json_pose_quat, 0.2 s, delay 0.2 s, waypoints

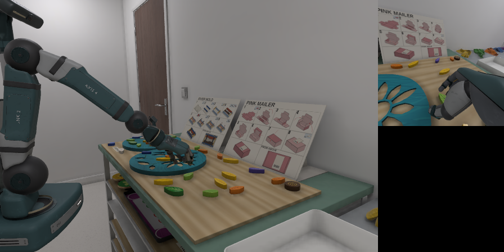R 518 189 69, 15 52 -84, 95 -31 -2, 25, tips 15 19 124, 16 74 125, 7 43 74. Base. Camera 551 -696 362, -1 98 -17, 100 0 -3
{"arm": {"position": [0.518, 0.189, 0.069], "rotation": [0.174, -0.778, -0.562, -0.220], "gripper": 0.025, "thumb": [0.015, 0.019, 0.124], "index": [0.016, 0.074, 0.125], "middle": [0.007, 0.043, 0.074]}, "base": [0.000, 0.000, 0.000]}

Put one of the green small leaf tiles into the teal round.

{"arm": {"position": [0.534, 0.163, 0.057], "rotation": [0.186, -0.799, -0.494, -0.286], "middle": [0.007, 0.044, 0.073]}, "base": [0.000, 0.000, -0.001]}
